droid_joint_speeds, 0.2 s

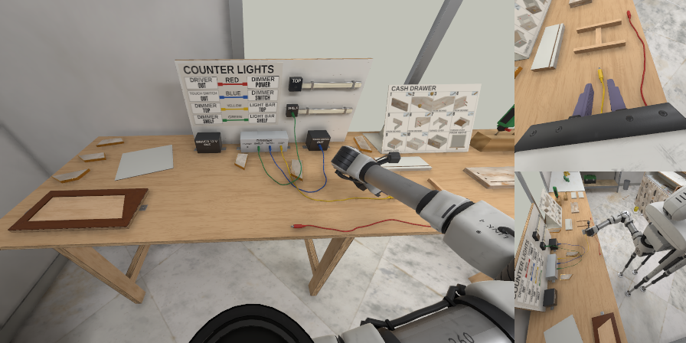R joints 88 103 -99 107 -131 92 107, 654 -456 68, 7 -80 -60, -100 -8 -1, 26. Torso joints 531. Base. Head -4 41. Camera 254 -6 510, 75 -5 -66, -7 -100 0

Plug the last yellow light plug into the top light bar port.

[0.00, -0.06, -0.08, -0.13, -0.08, -0.12, -0.05, 0.82, 0.000, 0.000, 0.000, 0.00, 0.00, 0.00]
